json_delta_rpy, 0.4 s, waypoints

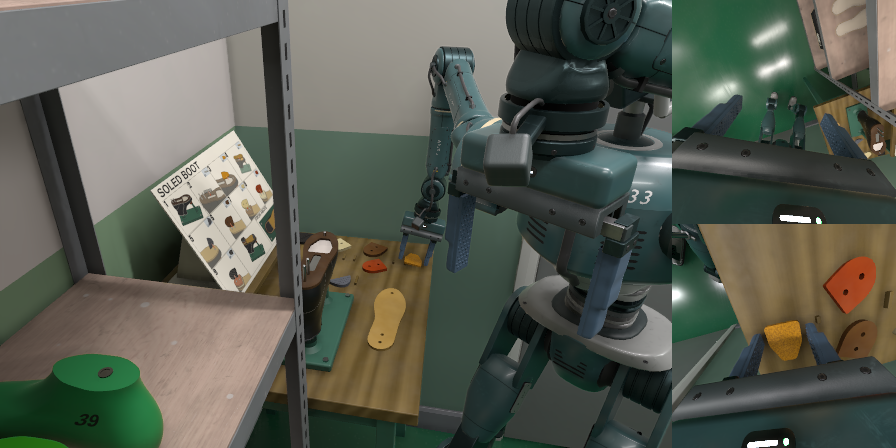R -65 -480 21, 18 -9 -98, 59 -79 18, 59. L 531 115 498, 0 0 -100, 0 -100 0, 110. Base. Camera 867 277 730, -58 -68 -45, -75 66 -1

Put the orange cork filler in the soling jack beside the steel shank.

{"right": {"position": {"x": 0.0, "y": 0.0, "z": -1.2}, "rotation": {"roll": 0.5, "pitch": 0.1, "yaw": 0.0}, "grip": 0.18}, "left": {"position": {"x": 0.1, "y": 0.1, "z": 0.1}}, "base": {"forward": 0.1, "left": 0.1, "turn_left": 0.0}}
